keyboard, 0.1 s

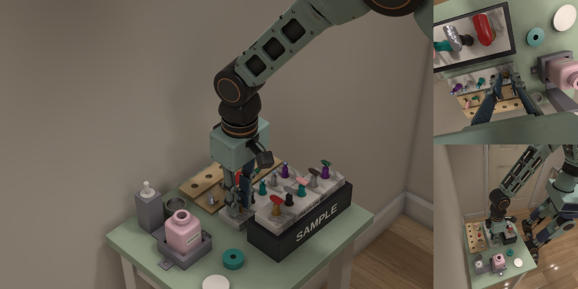R 5 945 991, -3 100 2, -70 0 -72, 21. Base. Camera 990, -2 63 78, 100 4 0

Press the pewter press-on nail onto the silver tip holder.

> r4
